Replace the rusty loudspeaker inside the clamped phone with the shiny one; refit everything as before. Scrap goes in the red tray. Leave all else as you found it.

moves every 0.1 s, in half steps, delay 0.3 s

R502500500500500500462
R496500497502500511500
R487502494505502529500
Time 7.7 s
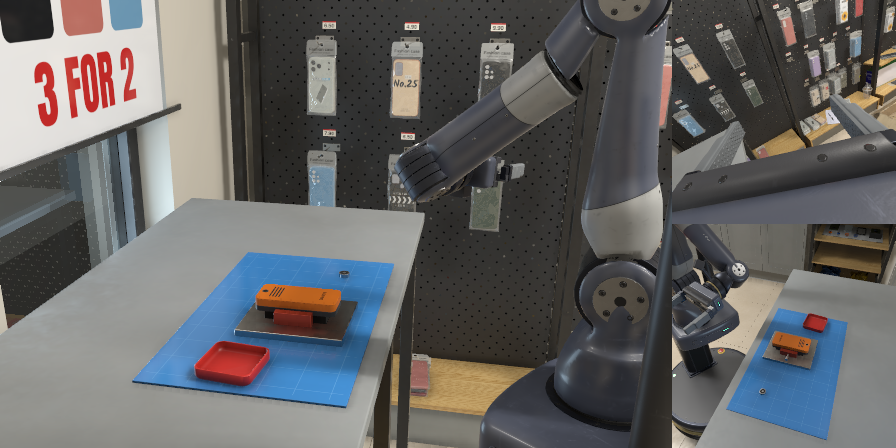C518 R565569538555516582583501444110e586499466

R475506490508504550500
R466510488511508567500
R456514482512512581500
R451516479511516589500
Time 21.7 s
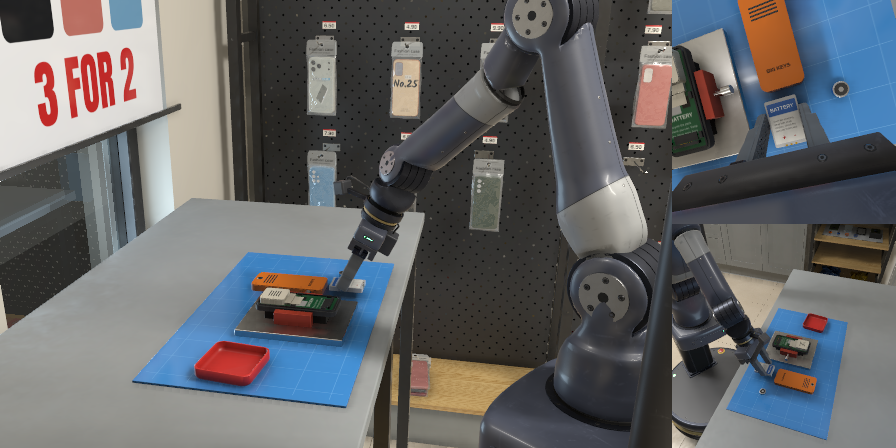C518 R505622532458590509522500598039e569506487

hold
hold
R500504498500500500511
hold
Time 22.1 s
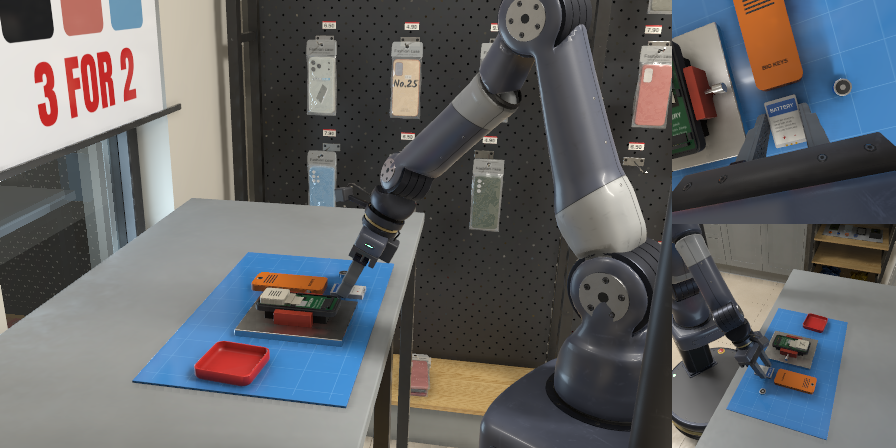C518 R505624532457590509522500598039e568507488

hold
R500498500
R500496500
R502486500
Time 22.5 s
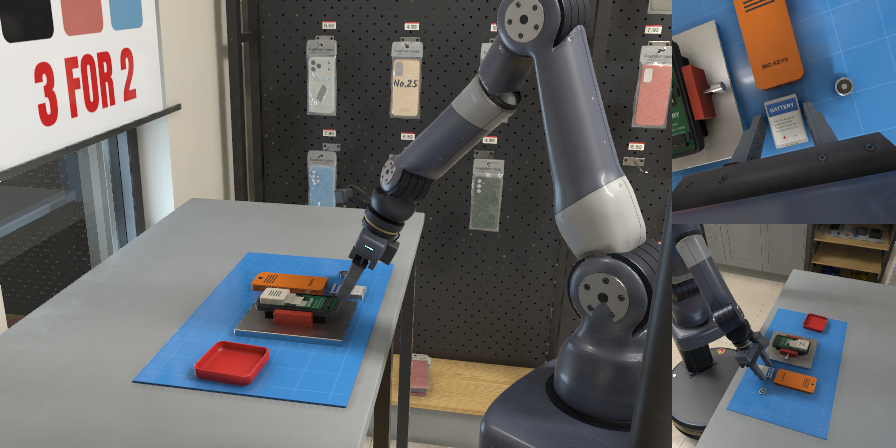C518 R505625532457590509522500598050e568507488

R500474498
R492462490500500500503
R477454480
R456454460500500502500
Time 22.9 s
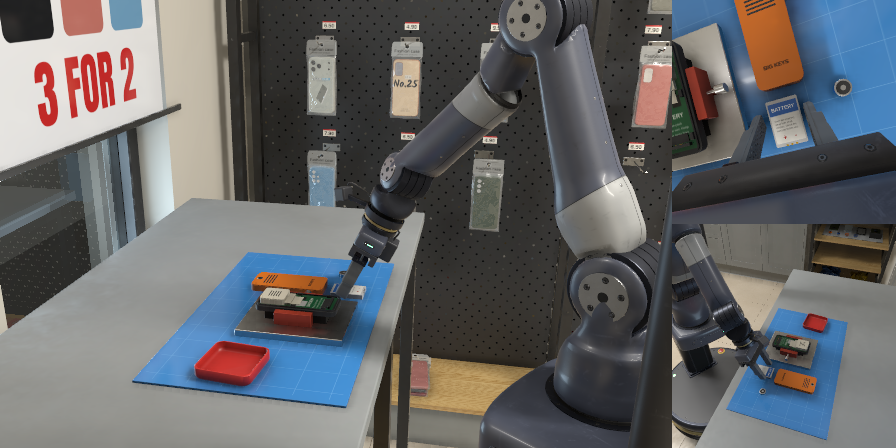C518 R505622532457590509522500598050e569506486

R439460445
R428470437502500502500
R428478437
R433486440500500502500
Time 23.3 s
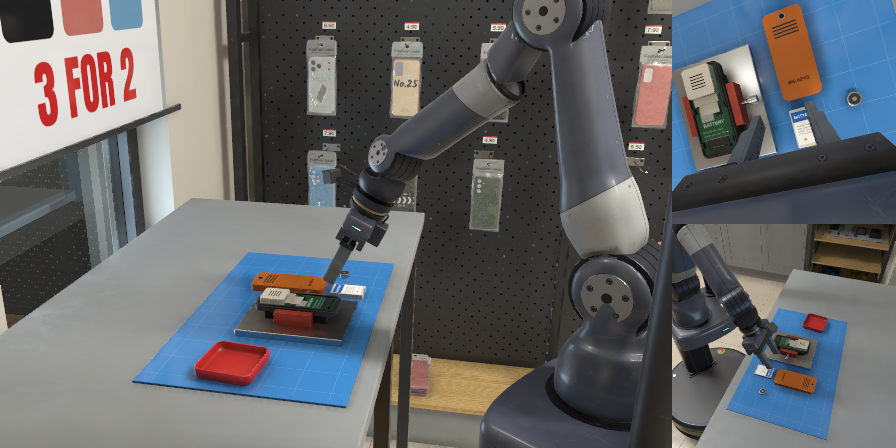C518 R495613524457590509522500598053e571504480

R444490448
R458496462500500502500
R472498475
R484500485
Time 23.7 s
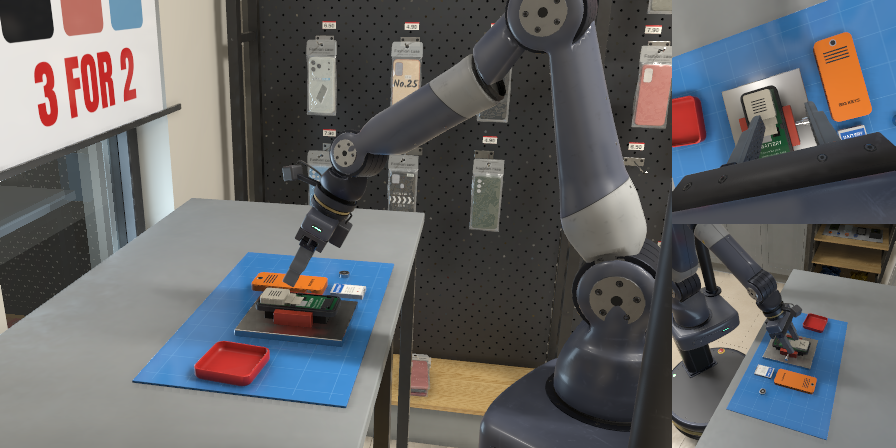C518 R481609511456589510522500598053e566505476

R493500493500500502500
R498500498
hold
hold
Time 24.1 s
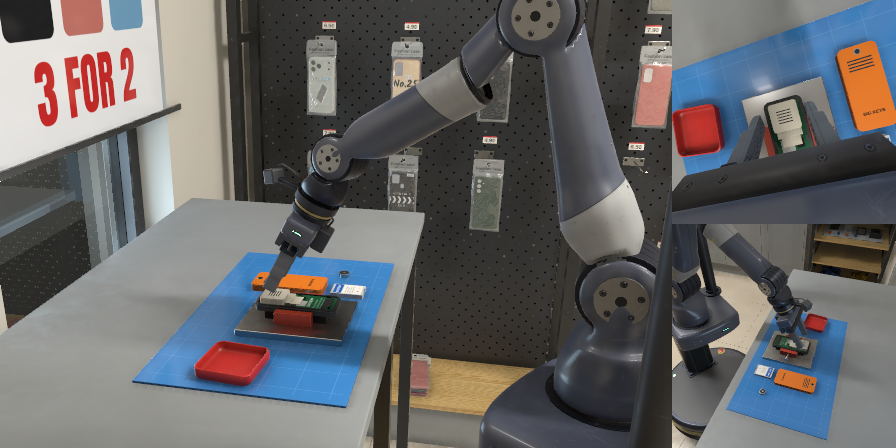C518 R476609507455589510522500598053e563505475

R500512502
R496524501
R496524501
R498516500
R502508500
